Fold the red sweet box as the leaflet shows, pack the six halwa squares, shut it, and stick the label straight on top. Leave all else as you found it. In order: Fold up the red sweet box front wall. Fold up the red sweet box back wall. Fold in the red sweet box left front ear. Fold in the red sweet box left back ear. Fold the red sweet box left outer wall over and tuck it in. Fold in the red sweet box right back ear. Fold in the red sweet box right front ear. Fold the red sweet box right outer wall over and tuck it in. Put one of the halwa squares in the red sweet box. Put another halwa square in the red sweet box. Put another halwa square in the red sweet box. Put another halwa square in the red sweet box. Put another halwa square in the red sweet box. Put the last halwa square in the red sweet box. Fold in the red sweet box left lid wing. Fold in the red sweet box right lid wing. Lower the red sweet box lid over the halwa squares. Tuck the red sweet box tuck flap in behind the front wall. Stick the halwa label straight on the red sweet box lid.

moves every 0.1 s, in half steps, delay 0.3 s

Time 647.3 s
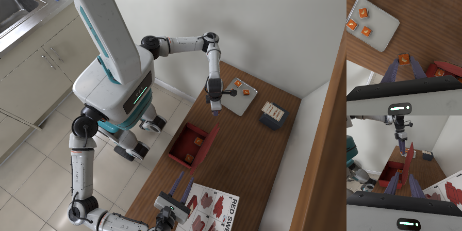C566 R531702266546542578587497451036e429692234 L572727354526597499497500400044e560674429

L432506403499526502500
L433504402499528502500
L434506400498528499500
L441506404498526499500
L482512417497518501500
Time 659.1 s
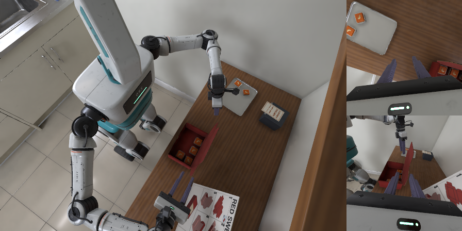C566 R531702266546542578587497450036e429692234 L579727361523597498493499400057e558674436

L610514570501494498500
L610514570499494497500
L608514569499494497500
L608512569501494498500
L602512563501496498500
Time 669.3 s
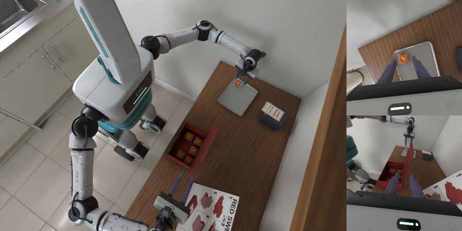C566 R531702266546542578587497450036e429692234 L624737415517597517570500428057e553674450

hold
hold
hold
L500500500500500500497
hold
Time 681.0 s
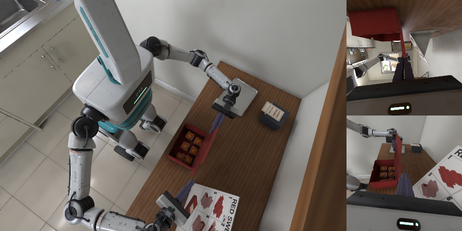C566 R537711261563543564570503429000e422694234 L563712317451514414587509452004e549709433

R460494555
R462494556
R482496554
R503500553
R511500551 L500500500497496498500
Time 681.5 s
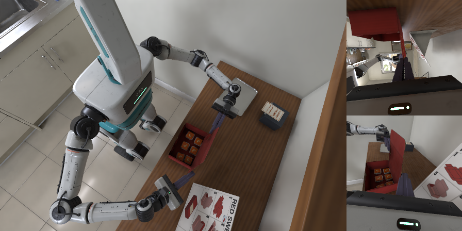C566 R536714271574542553558500419000e412691234 L563712317451514414587509452004e549709433

R497506540 L486500508488496481500
R475512527 L470500515479498462500
R458528524 L464506518475500457500
R455536524 L466510517476502458500
R472526516 L466512517477502461500
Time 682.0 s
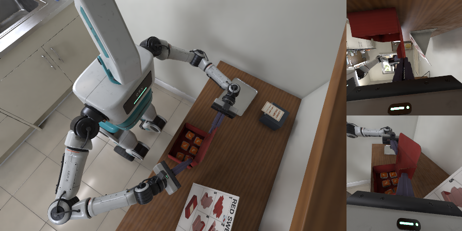C566 R535714285573542553559500419000e412691234 L562712318452514413588502452004e548709435

R491510507 L468514518475502460500
R492514505 L466520517475502457500
R483524501 L466524517476502455500e467518527
R473516467 L471524513480502460500
R470492438498494499538 L478520510483504469500
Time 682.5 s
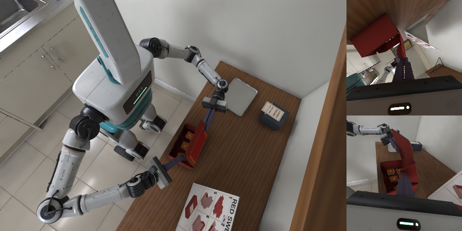C566 R527720289573542553559500419000e404688235 L553715323459513410579456458004e539714446

R478448454489470498500 L487512506490504482500
R492410490481446496500e555516486
R507406523481444496500
R518424548485454498500
R533458573491474499500
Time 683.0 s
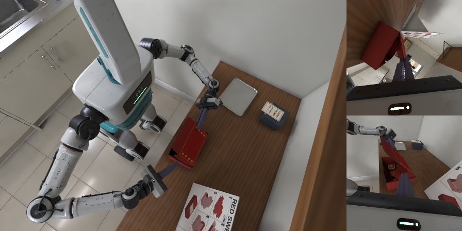C566 R520718281568543559566497425000e399685236 L546720326462510408559426468004e532719451

R547486593496492500500
R552498601
R552500601
R552500601
R549500594
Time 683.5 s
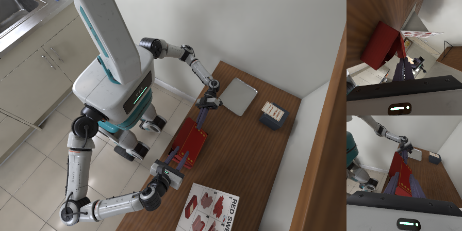C566 R527702296547550573587488452038e425692233 L546720326461510408558426467004e532718451

R529498557
R510498518
hold
hold
R452486502478486498462
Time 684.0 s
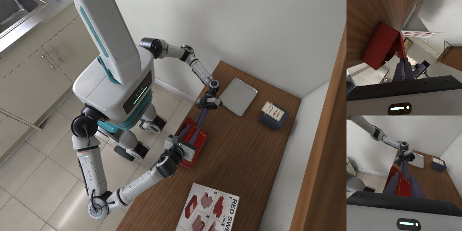C566 R539702320547550573587488452038e446695238 L546720326461510408559426467004e532718451

R405470504454470496500
R388468501443466494500e506420482
R393478496439464496500e520416491 L503500499501500503500
R419500487434460498500 L509492496507500516500
R450522479428456496500 L516484493512500526500
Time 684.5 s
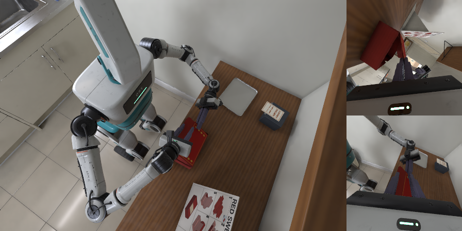C566 R529699321541561568591479464026e446689236 L546720326461510408559426467004e532718451

R471538474426454495500 L520482491517498531500
R482546468426454495500 L521484489517498531500
R493550465427454494500e564446538 L521486489515498530500
R505552464429458495500e555434540 L519488488511498528500
R526564453439464496500e536442533 L511492493507498516500
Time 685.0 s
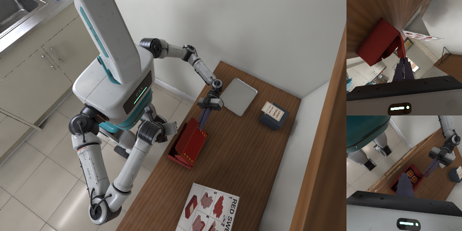C566 R510701317525592530593468519000e458670238 L549717324460512409570440461004e536716449

R546574443451470496500e524478522 L504498498501500505500
R551580442461476495500
R551582449470482496500
R542586457485490498500
R532586466
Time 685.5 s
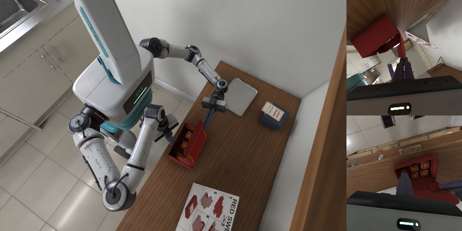C566 R514718305528594480575491565000e471657247 L553714322458513410580458456004e540713445

R523572474501500498500
R516552484
R509532493
R503518499
R503506507
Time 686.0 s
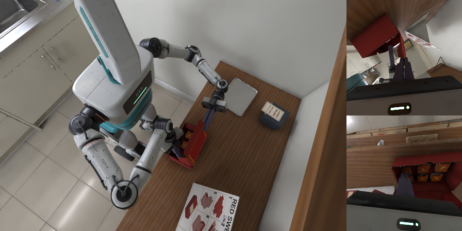C566 R525740293531590469569501572000e472668247 L553714322458513410580458456004e540713445

R506502513
R510502515
R508502514
R504496509
R500484504
